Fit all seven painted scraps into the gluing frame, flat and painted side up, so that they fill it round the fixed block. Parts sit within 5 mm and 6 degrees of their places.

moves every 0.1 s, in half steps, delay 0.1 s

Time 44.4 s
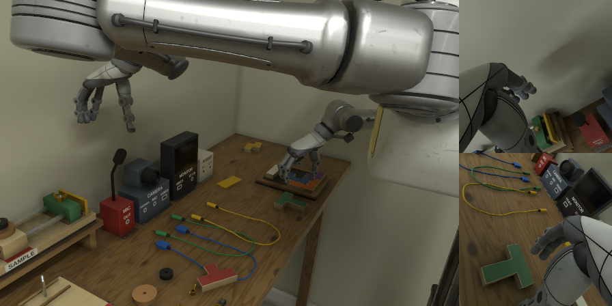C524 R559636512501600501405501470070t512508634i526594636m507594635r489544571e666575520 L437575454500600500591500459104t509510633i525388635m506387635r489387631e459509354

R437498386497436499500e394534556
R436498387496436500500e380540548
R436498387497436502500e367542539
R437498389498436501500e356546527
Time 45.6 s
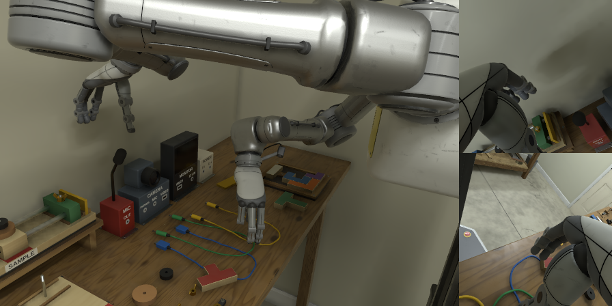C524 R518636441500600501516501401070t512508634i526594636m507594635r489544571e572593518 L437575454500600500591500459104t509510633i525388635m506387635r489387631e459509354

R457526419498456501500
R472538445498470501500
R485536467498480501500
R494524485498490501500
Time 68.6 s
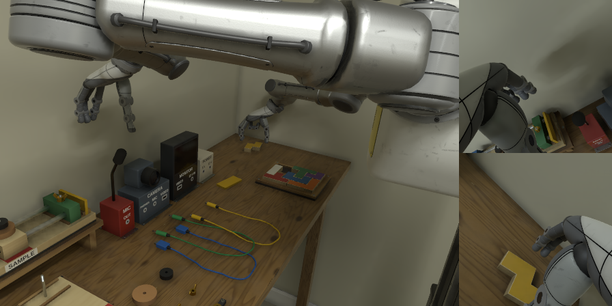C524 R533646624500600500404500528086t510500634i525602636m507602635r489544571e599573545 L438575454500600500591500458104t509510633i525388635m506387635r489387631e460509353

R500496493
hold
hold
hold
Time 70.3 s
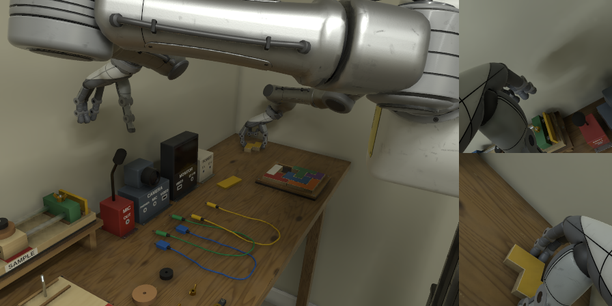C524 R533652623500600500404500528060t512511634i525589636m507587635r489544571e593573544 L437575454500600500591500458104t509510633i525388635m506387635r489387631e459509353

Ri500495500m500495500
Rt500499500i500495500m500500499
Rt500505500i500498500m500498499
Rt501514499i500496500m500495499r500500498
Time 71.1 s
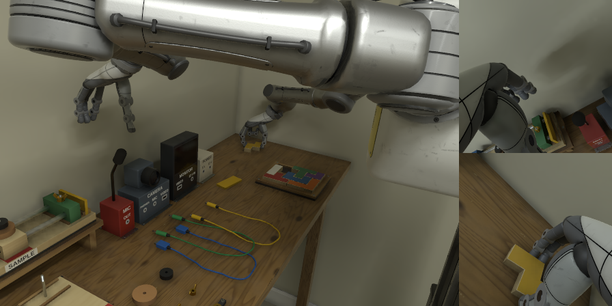C524 R533652623500600500404500528054t513514634i526585636m507585635r489544568e593573544 L438575454500600500591500458104t509510633i525388635m506387635r489387631e459509353

Rt501521497r500500497
Rt501522497r500500497
Rt501522497r500501497
R504494495t501522497r500501497
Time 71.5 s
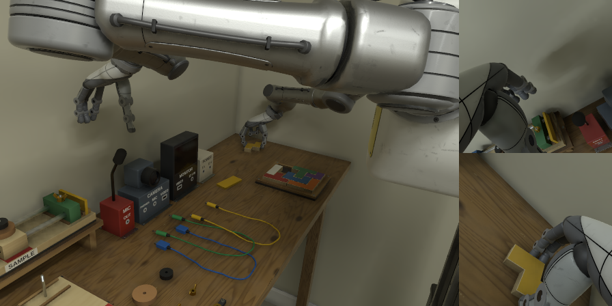C524 R533652623500600500404500528054t513514634i526584635m507584635r489544564e593573544 L437575454500600500591500458104t509510633i525388635m506387635r489387631e459509353

Rt501522497r500501497
Rt501522497r500501498
R501490495t501522497
R501484495t501522497r500502499
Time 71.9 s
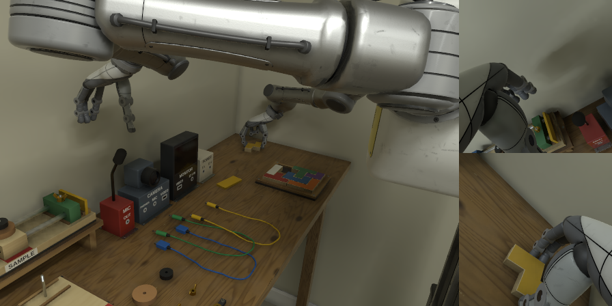C524 R533652623500600500404500528054t513514634i526584635m507584635r489545561e594573544 L437575454500600500591500458104t509510633i525388635m506387635r489387631e459509353

R501470495t501522497
R503454494t501522497
R511450484500512500500t501522497
R522458462500532500500t501522497
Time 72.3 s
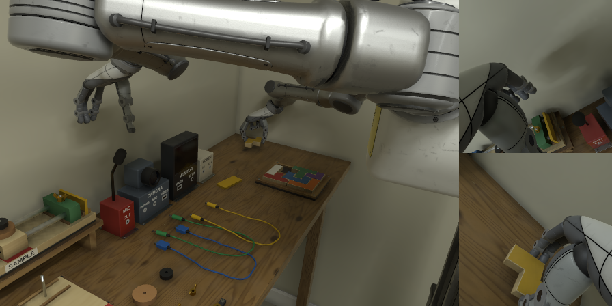C524 R534644622500600500405501531054t513514634i526584635m507584635r489547560e604574544 L437575454500600500591500458104t509510633i525388635m506387635r489387631e460509353

R528466444500546500500t501522497
R532476432500558500500t501522497
R535488426500566500500t501522497e560570432
R537498425501568502500t501522497m500489498
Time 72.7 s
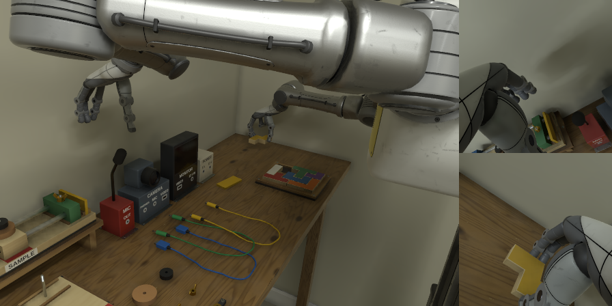C524 R540639609501600500425501566054t513514634i526584635m507584635r489547560e624586534 L438575454500600500591500459104t509510633i525388635m506387635r489387631e460509353

R537500425501568502500t501522497
R538500427500568500500t501522497
R538500427499570498500t501522496
R540500426499570498500t501522496
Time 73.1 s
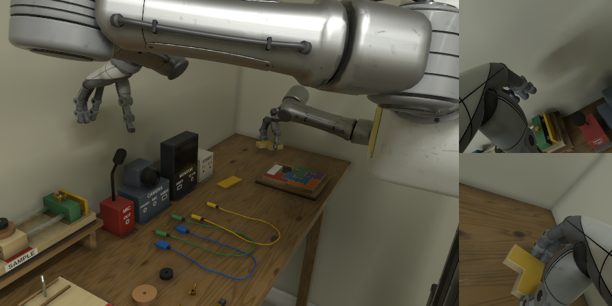C524 R548639594499600500467500594054t513514634i526584635m507584635r489547560e627601516 L437575454500600500591500459104t509510633i525388635m506387635r489387631e459509353

R539500424499570498500t501522496
R539502424499570498500t501522497
R537504425499568498500t501522497
R532510432498560497500t501522497
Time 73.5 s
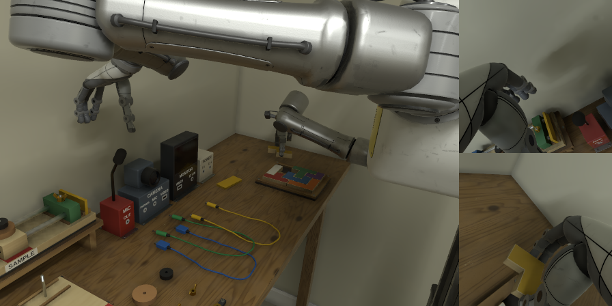C524 R557639579498600500518500598054t513514634i526584635m507584635r489547560e620611500 L437575454500600500591500458104t509510633i525388635m506387635r489387631e459509354

R528518442498552497500t501522497
R520518456498540497500t501522497
R514516469499526498500t501522497e481508479
R508512482499514498500t501522497
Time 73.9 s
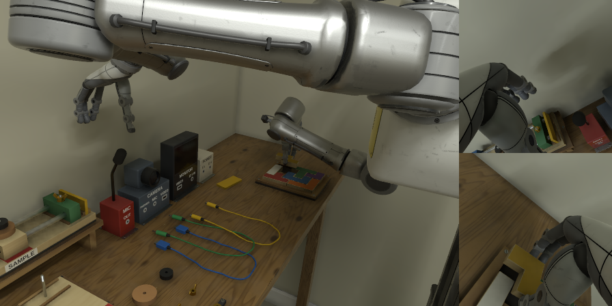C524 R561642569499600500546500589054t513514634i526584635m507584635r489547560e615615491 L437575454500600500591500458104t509510633i525388635m506387635r489387631e459509354

R505508492t501522497
R501504497t501522497
Rt501522497
Rt501522497
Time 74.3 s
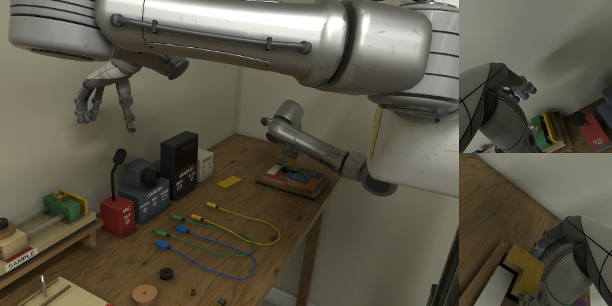C524 R562644569500600500548500588054t513514634i526584635m507584635r489547560e615615490 L437575454500600500591500458104t509510633i525388635m506387635r489387631e459509354

Rt501522497
Rt501522497
Rt501522497
R500498500t501522497
R501498502t501522497
Rt501522497
Rt501522497
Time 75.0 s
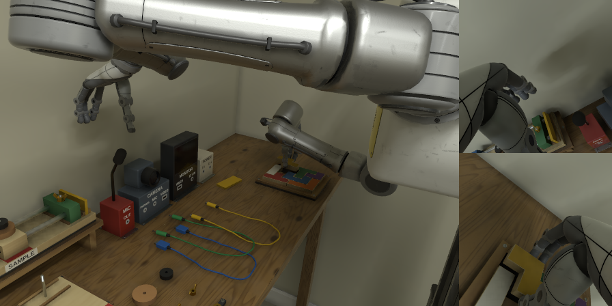C524 R562644569500600500548500588054t513514634i526584635m507584635r489547560e614615490 L437575454500600500591500458104t509510633i525388635m506387635r489387631e459509354

Rt501522497
Rt501522497
R501500497t501522497m500488497
R501502497t500522497
R502506499t500522497
R503508498t501522497
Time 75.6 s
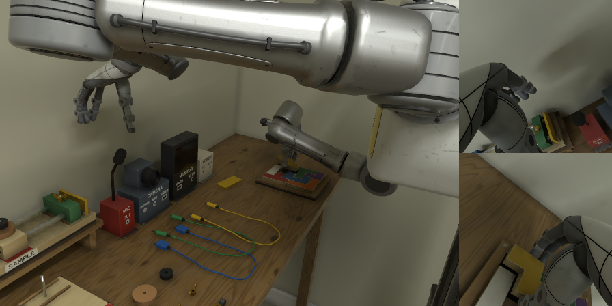C524 R561645569500600500548500588054t513514634i526584635m507584635r489547560e614615490 L437575454500600500591500458104t509510633i525388635m506387635r489387631e459509354

R502510496t501522497
R502510496t501522497
R503508498t501522497
R502508499t501522497
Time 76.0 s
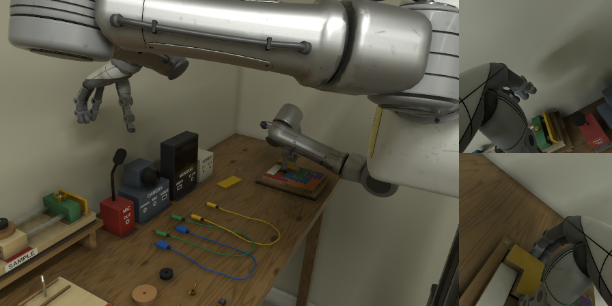C524 R562647569500600500548500588054t513514634i526584635m507584635r489547560e615615489 L437575454500600500591500458104t509510633i525388635m506387635r489387631e459509354

R501508497t501522497
R501506497t501522497
Rt501522497
Rt501522497
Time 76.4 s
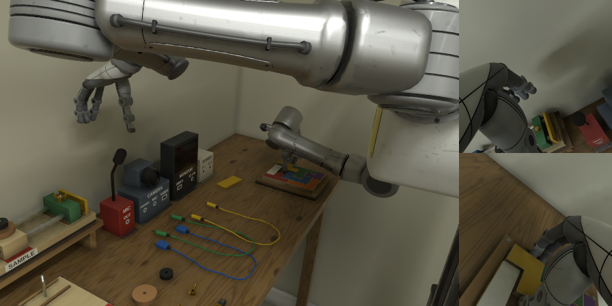C524 R562649569500600500548500588054t513514634i526584635m507584635r489547560e615615489 L437575454500600500591500458104t509510633i525388635m506387635r489387631e459509354

Rt501522497
Rt501522497
Rt501522497
Rt500516498i499493499m499492498
Rt500505500i500498500m500498500
R502498499500498500500t500499500i500501500m500501500
hold
R501498497500500500500i500501500m500501500
Rt500499500i500501500m500501500
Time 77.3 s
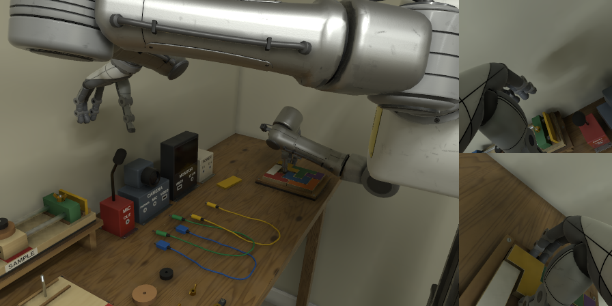C524 R562649569500600500547500588058t512512634i526585635m507586635r489547560e615615489 L437575454500600500591500458104t509510633i525388635m506387635r489387631e459509354

R501496497t500497500i500504500m500503500
R502490499t499494500i500507500m500508500r500498504
R503480501t499492500i500510500m500510500r500499505
R508464502t499495500r500499506
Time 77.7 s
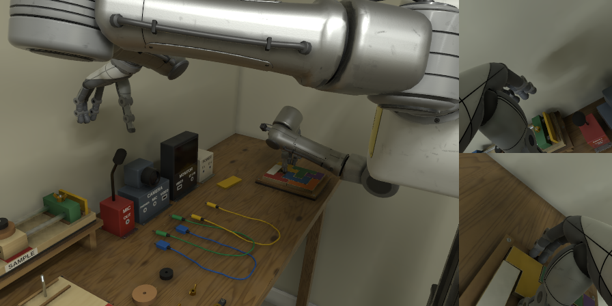C524 R562648569500600499548500588067t512508634i526591636m507591636r489546562e615615489 L437575454500600500591500458104t509510633i525388635m506387635r489387631e459509354

R517450506t500498500r500499506
R540442516m499501500r500499505e520490526
R559442525t500501500r500498504
R569444531
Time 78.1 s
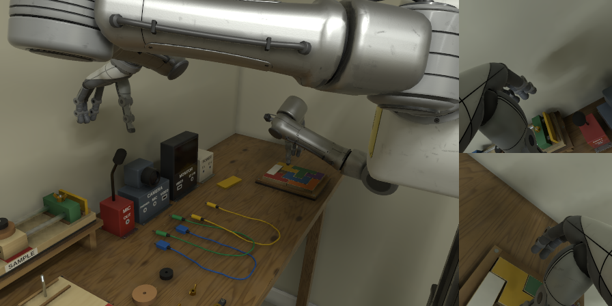C524 R568637572500600500548500588076t511505634i526596635m507597636r489544569e619613493 L437575454500600500591500458104t509510633i525388635m506387635r489387631e459509354

R569448531
R572448532r500500501
R569450531
R560456527e534482526
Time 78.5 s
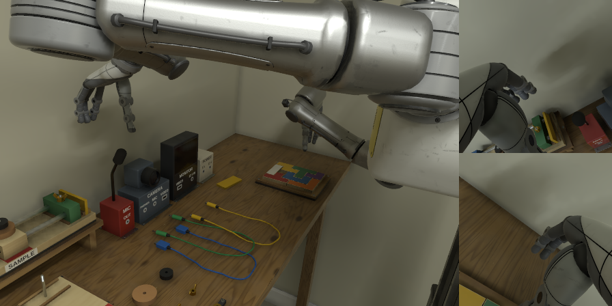C524 R583626579499600499548501588075t511505634i526596635m507597636r489543571e627610498 L438575454500600500591500458104t509510633i525388635m506387635r489387631e459509354

R552464521
R539472514
R526480508
hold
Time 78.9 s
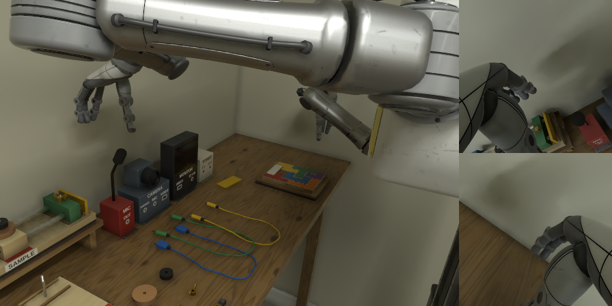C524 R593620584500600499548501588075t511505634i526596635m506597636r489543571e633608501 L438575454500600500591500459104t509510633i525388635m506387635r489387631e459509354

R503494498
hold
hold
hold
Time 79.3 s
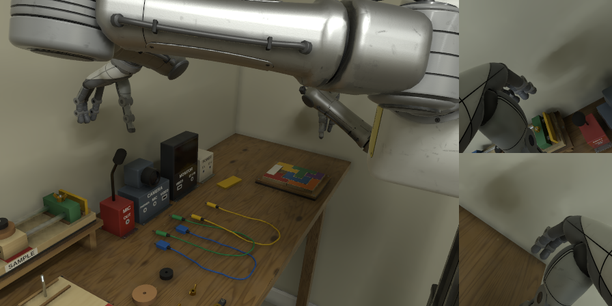C524 R593619584500600499548501588075t511505634i526596635m506597636r489543571e633607501 L437575454500600500591500459104t509510633i525388635m506387635r489387631e459509354

R501498497
hold
hold
hold
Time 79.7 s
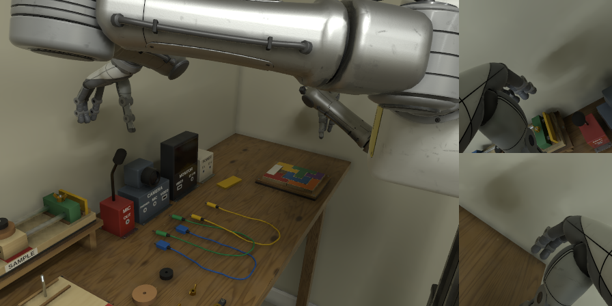C524 R593619584500600499548501588075t511505634i526596635m506597636r489543571e633607501 L438575454500600500591500458104t509510633i525388635m506387635r489387631e459509354

hold
